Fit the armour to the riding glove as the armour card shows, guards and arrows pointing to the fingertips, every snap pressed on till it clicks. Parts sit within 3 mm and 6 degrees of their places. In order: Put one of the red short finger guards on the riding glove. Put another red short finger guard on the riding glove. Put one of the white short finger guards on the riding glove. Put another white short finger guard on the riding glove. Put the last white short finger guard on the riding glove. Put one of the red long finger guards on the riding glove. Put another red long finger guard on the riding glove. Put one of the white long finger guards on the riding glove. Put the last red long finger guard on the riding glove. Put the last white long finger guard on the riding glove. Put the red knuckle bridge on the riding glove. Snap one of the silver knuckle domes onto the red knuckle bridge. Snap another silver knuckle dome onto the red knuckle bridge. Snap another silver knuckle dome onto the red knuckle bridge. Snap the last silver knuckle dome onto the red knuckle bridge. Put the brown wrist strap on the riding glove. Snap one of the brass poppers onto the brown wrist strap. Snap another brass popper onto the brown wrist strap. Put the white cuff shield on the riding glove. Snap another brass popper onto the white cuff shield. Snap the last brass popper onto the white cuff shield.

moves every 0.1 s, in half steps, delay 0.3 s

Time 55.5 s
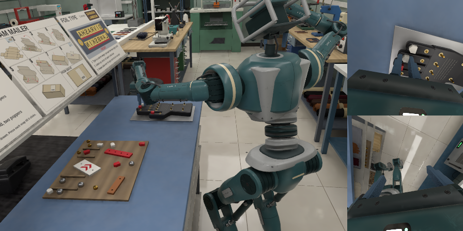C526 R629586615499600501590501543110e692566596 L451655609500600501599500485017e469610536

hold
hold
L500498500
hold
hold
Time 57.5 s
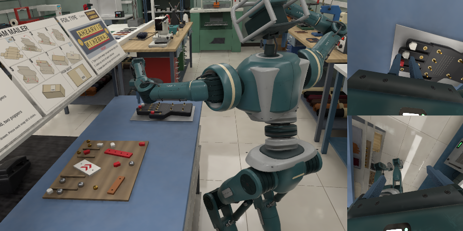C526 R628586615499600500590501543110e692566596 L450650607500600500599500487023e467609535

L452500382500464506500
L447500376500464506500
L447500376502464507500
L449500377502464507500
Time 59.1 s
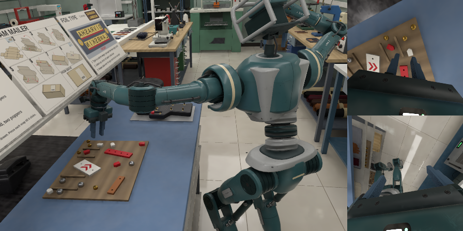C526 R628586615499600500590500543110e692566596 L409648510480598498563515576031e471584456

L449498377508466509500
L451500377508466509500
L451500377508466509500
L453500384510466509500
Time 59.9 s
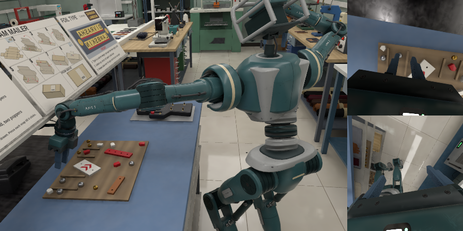C526 R628586615499600500590501543110e692566596 L388647459470595497517509598031e478581448

hold
L496504501500500500500
L496504501
hold
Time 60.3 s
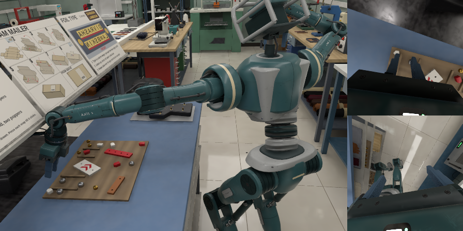C526 R629586615499600500590501544110e692566596 L385648450468595497506505600031e476583449

hold
L501506496500496500500
L505510491499492502500
L504514487501484504500
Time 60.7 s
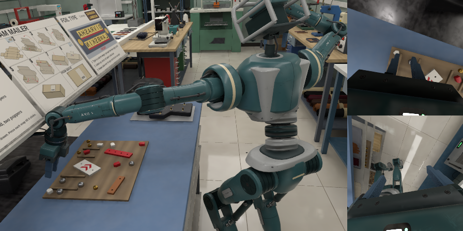C526 R629586615499600500590501543110e692566596 L385648450468595497506505600031e476584449

L497514482502478507500
L486518479503472509500
L480522477503470509500
L481520479503472509500
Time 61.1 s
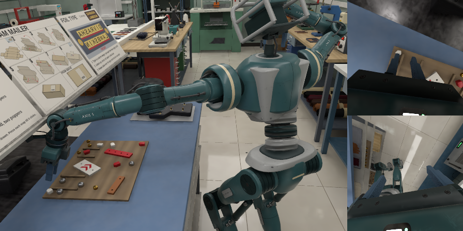C526 R628586615499600500590500543110e692566596 L385650447466594494497505600031e477583448

L487516481501474509500
L492512487502482507500
L494506492501488504500
L497502495
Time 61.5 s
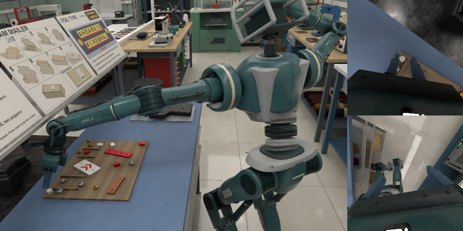C526 R628586615499600500590500543110e692566596 L382654443462592490479502598031e476584449

L499502497500498500500
hold
hold
hold
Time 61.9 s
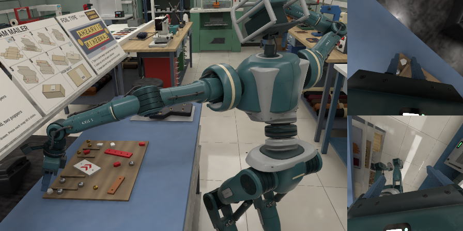C526 R628586615499600500590500543110e692566596 L381655441461591487469500595031e475585450

L506504502
L510510501500502500500
L506514500
L502518501
L499518502
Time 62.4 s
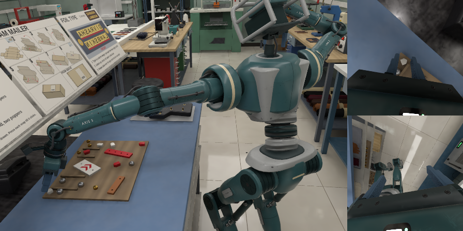C526 R628586615499600500590500543110e692566596 L381656441461591487469500595031e475585450

L500514500
L501510498
hold
L500502500
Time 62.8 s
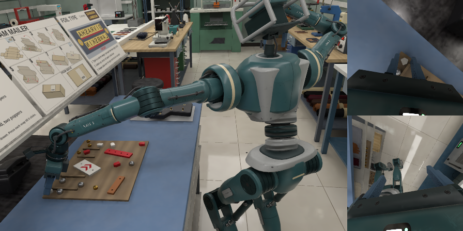C526 R628586615499600500590500543110e692566596 L382659441461591487470500595031e475586450

hold
L500500500500500500479
hold
hold
hold
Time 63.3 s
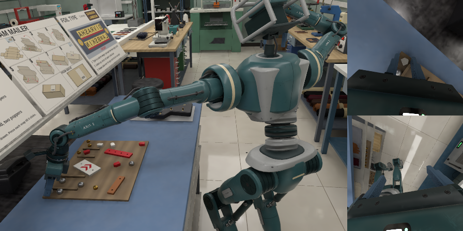C526 R628586615499600500590500543110e692566596 L382661441461591487470500595031e475586450

hold
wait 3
L500486500
L506472502
L529470509
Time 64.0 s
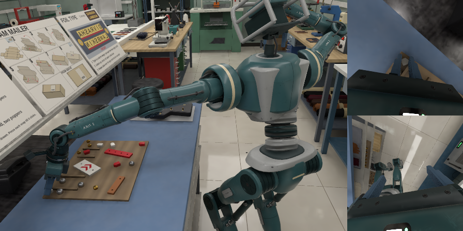C526 R628586615499600500590500543110e692566596 L382661441461591487470500595019e475586450

L557476520
L581486530
L596492535
L601498538
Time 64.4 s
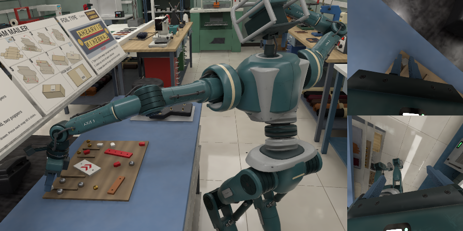C526 R628586615499600500590500543110e692566596 L383657442461591487470500595019e477583448

L599502538
L590508535
L577516529
L549524518
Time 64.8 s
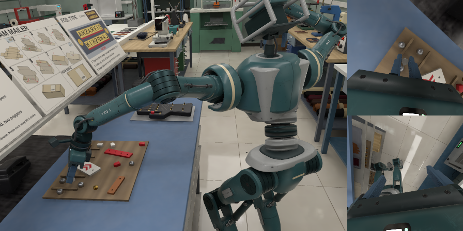C526 R628586615499600501590500543110e692566596 L403654449460591487470500595019e490569441

L521530507
L506526502
L500514500500500500511
hold
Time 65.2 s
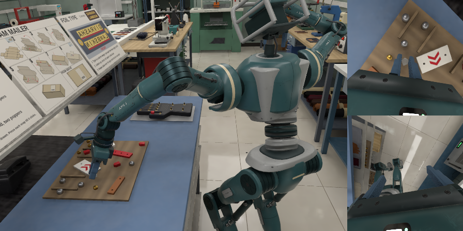C526 R628586615499600500590500543110e692566596 L418657455460591487470500595019e496562440

hold
hold
hold
hold
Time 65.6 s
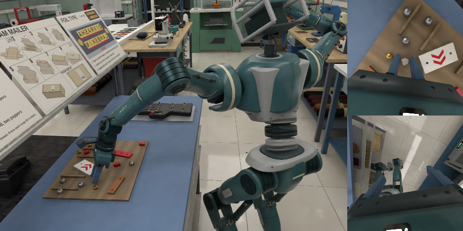C526 R628586615499600500590500543110e692566596 L419660455461591487470500595030e495563440

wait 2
L500498500
L500494500
L500494500
L500494500
L500494500
L500494500
L500494500
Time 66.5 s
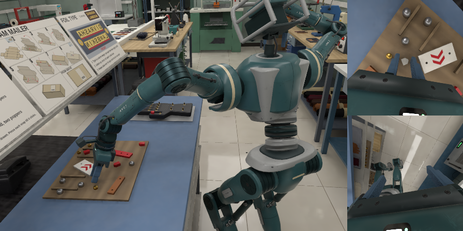C526 R628586615499600500590500543110e692566596 L419659455461591487470500595030e496562440

L500494500500502500500
L500494500493516496500
L502494501487534489500
L502494501482552484500
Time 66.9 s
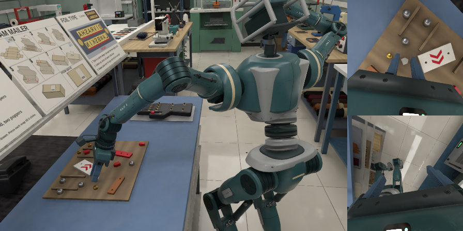C526 R628586615499600500590500543110e692566596 L419658455461591487470500595030e496562440

L502496501481566479500
L503496503479572479500
L503496503479572479500
L504494501481574479500
